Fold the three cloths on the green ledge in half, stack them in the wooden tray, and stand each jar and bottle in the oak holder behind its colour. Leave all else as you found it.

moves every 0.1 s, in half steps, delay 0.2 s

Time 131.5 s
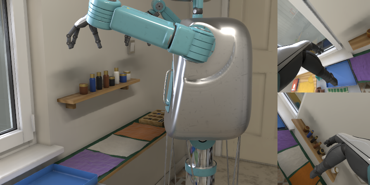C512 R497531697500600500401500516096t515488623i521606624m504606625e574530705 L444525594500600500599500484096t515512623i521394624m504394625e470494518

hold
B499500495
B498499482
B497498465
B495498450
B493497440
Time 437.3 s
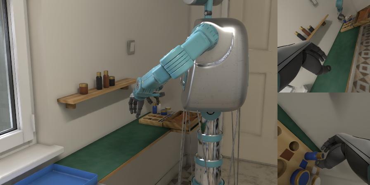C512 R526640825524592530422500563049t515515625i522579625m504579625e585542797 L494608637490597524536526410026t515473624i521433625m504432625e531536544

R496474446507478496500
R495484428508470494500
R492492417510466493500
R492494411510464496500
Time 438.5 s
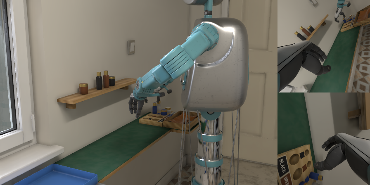C512 R519627779499586551400500498057t515511625i522583625m504583625e585541797 L494608637490597524536526410026t515473624i521433625m504432625e530536544

R473472424499464499500e477498497
R471470424500462500500e472494498
R469468423500462500500
R468466418500462500500
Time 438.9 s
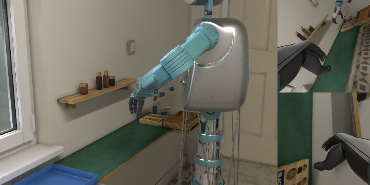C512 R513621762485586548404500471057t515511625i522583625m504583625e581541797 L494608637490597524536526410026t515473624i521433625m504432625e530536544

R466466414497462500500
R462464413499464499500
R461462411500464500500e440492484
R461460411500464500500e436486480
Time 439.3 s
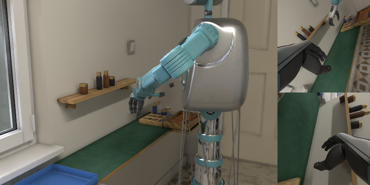C512 R505614744473587542416500446057t515511625i522583625m504583625e573541794 L494608637490597524536526410026t515473624i521433625m504432625e530536544

R459458413500462500500e436482477
R456456413499464501500e435478473
R455456414500466500500
R454456416499468499500
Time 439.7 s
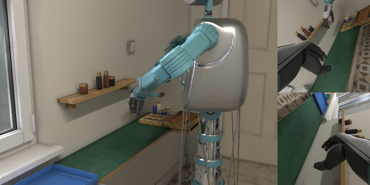C512 R496605725462586533434500425057t515511625i522583625m504583625e558537789 L494608637490597524536526410026t515473624i521433625m504432625e531536544

R452456417499468499500
R451454416499472501500
R449454417499478501500e433460443
R446456417500486500500
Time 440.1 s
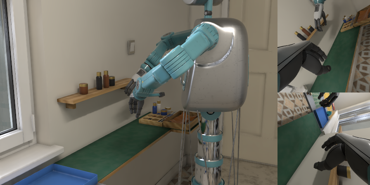C512 R486595706456586524452500412057t515511625i522583625m504583625e544531780 L494608637490597524536526410026t515473624i521433625m504432625e530536544

R446456417500490500500
R446458414
R446462414
R448464413
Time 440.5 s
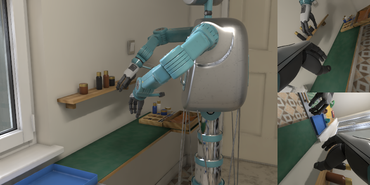C512 R474586688454587520460500408057t515511625i522583625m504583625e531524765 L494608637490597524536526410026t515473624i521433625m504432625e530536544

R446464414e461476411
R439462419
R433460429
R423456456
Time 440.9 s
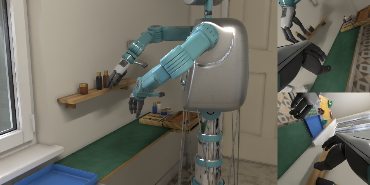C512 R463578670455587521460501409057t515511625i522583625m504583625e522519746 L494608637490597524536526410026t515473624i521433625m504432625e530536544

R412452484
R412462504e494520455
R420482514e495540456
R432502521e497536458
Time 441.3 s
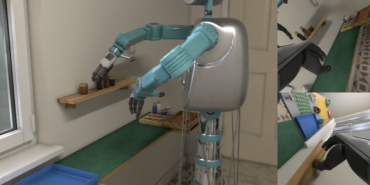C512 R445569664454587520460500408057t515511625i522583625m504583625e520518733 L494608637490597524536526410026t515473624i521433625m504432625e530536544

R445510519
R461514518
R473512513
R487506507
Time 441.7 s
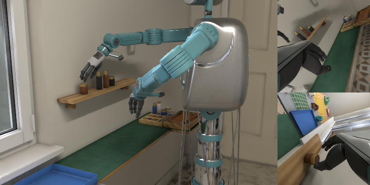C512 R433571668455587520460500408057t515511625i522583625m504583625e520524724 L494608637490597524536526410026t515473624i521433625m504432625e530536544

hold
R499500501
hold
hold
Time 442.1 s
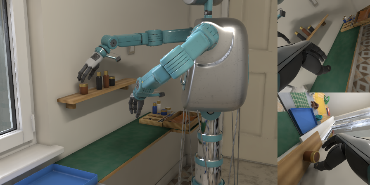C512 R432571669454587520460500408057t515511625i522583625m504583625e520525723 L494608637490597524536526410026t515473624i521433625m504432625e530536544

hold
R500504500
R499506501
R497508500500498500500
R496510499
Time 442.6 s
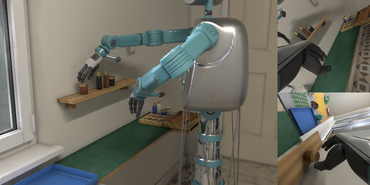C512 R431572669454587520460500409057t515511625i522583625m504583625e520525723 L494608637490597524536526410026t515473624i521433625m504432625e530536544

R497512500
R497512500
R496510501
R497510500
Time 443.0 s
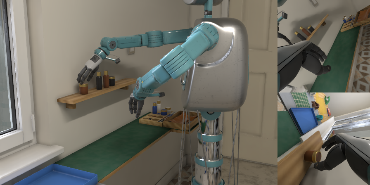C512 R431574669454587520460500408057t515511625i522583625m504583625e520527721 L494608637490597524536526410026t515473624i521433625m504432625e530536544

R499512501
R499512501
R497512500
R499512499
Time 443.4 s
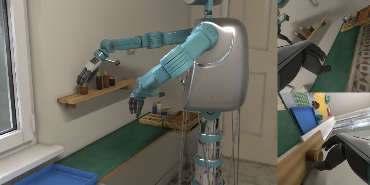C512 R430577669454587520460500408057t515511625i522583625m504583625e520528720 L494608637490597524536526410026t515473624i521433625m504432625e530536544

R500512500
R500510500
R499510501
R500508500
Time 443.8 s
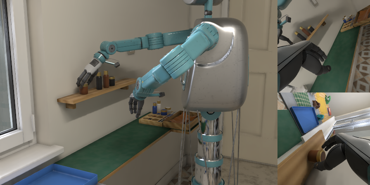C512 R430579669454587520460500408057t515511625i522583625m504583625e520529719 L494608637490597524536526410026t515473624i521433625m504432625e530536544

R500506500
hold
hold
Rt500502500i500499500m500499500
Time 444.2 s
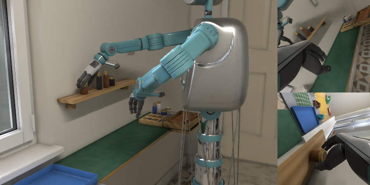C512 R430581669454587520460500408057t515511625i522583625m504583625e521530719 L494608637490597524536526410026t515473624i521433625m504432625e530536544

Rt500507500i500495500m500495500
hold
Ri500495500m500495500
Rt500504500i500495500m500495500
Rt500504500i500495500m500495500
Rt500504500i500495500m500495500
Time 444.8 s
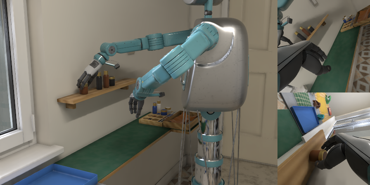C512 R430581669454587520460500408046t515517625i522577625m504578625e521530719 L494608637490597524536526410026t515473624i521433625m504432625e530536544

Rt500505500i500495500m500495500
Rt500500499i500495500m499500500
Rt500503499i499499500m500499499
Rt500509498i499497499m500497499
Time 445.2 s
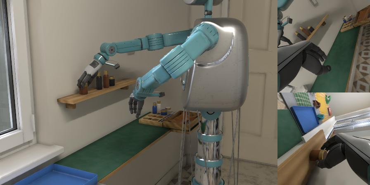C512 R430581669454587520460500408039t516519625i522572625m504574626e521530719 L494608637490597524536526410026t515473624i521433625m504432625e530536544

Rt500514498i499495499m500495499
Rt500511498i500495499m500496499
hold
hold
